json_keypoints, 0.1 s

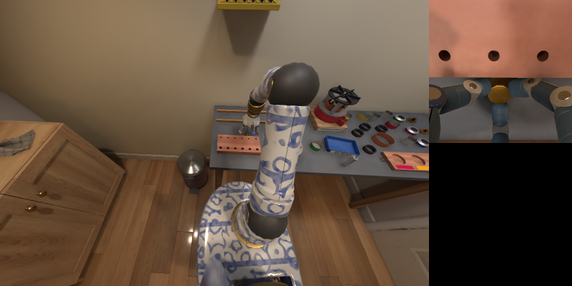R 509 -67 24, 1 0 -100, 59 81 1, 19, tips 0 -19 145, 15 9 145, -14 8 144. Base. Camera 11 147 672, 56 -3 -83, -5 -100 0
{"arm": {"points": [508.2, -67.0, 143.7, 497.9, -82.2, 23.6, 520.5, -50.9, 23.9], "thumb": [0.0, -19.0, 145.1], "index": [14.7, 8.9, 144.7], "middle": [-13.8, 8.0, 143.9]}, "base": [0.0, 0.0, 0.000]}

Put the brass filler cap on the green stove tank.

{"arm": {"points": [507.3, -66.9, 154.5, 501.3, -76.1, 34.4, 515.3, -56.8, 34.6], "thumb": [0.0, -11.5, 142.0], "index": [5.7, 3.1, 140.3], "middle": [-6.7, 3.6, 140.2]}, "base": [-0.1, 0.2, 0.000]}
